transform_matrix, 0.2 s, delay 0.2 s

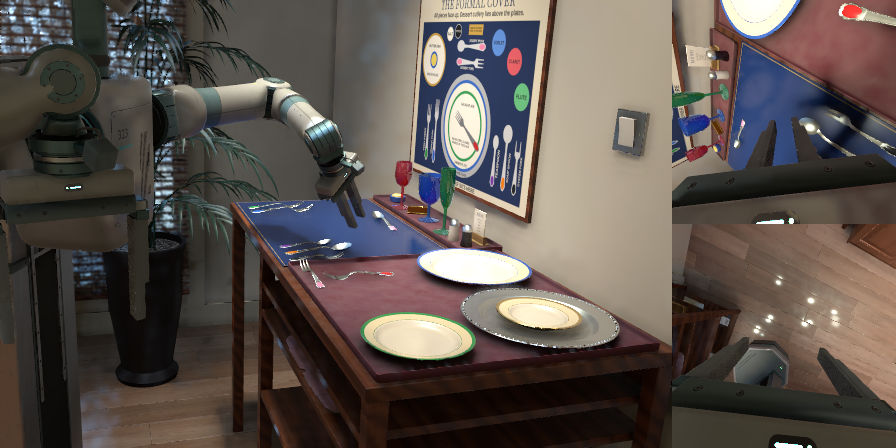R 275 -551 221, 0 0 -100, -77 -64 0, 128. L 511 467 96, 29 49 -82, -43 -70 -57, 28. Base. Camera 625 -1240 532, -9 96 -26, 99 11 4
right matrix: 0.641 -0.767 -0.001 0.275 -0.767 -0.641 -0.001 -0.551 0.000 0.001 -1.000 0.221; gripper: 0.128
left matrix: 0.854 -0.430 0.293 0.511 -0.520 -0.703 0.485 0.467 -0.003 -0.567 -0.824 0.096; gripper: 0.028
base: 0.000 0.000 0.000

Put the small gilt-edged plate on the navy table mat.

right matrix: 0.641 -0.767 0.000 0.275 -0.767 -0.641 0.001 -0.551 -0.001 0.000 -1.000 0.221
left matrix: 0.630 -0.534 0.564 0.597 -0.777 -0.433 0.458 0.342 0.000 -0.726 -0.688 0.102
